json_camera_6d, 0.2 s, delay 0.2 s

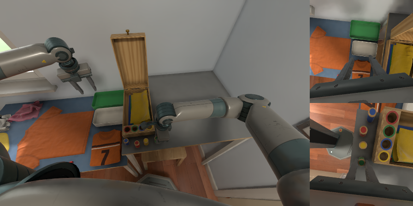R 16 200 653, -10 62 78, -14 -78 61, 27. L -381 -76 667, -7 48 88, 92 -30 24, 59. Base. Head 10 52. Camera 676, 0 -61 -79
{"right": {"position": [0.016, 0.200, 0.653], "rotation": [-0.985, 0.046, -0.164, -0.137, -0.783, 0.607], "gripper": 0.027}, "left": {"position": [-0.381, -0.076, 0.667], "rotation": [-0.379, -0.825, 0.419, 0.923, -0.303, 0.239], "gripper": 0.059}, "base": [0.000, 0.000, 0.000], "head": [0.174, 0.907]}

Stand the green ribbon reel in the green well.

{"right": {"position": [0.015, 0.182, 0.630], "rotation": [-0.985, 0.045, -0.165, -0.137, -0.782, 0.608], "gripper": 0.022}, "left": {"position": [-0.381, -0.076, 0.667], "rotation": [-0.379, -0.825, 0.419, 0.923, -0.303, 0.239], "gripper": 0.059}, "base": [0.000, 0.000, 0.001], "head": [0.172, 0.907]}
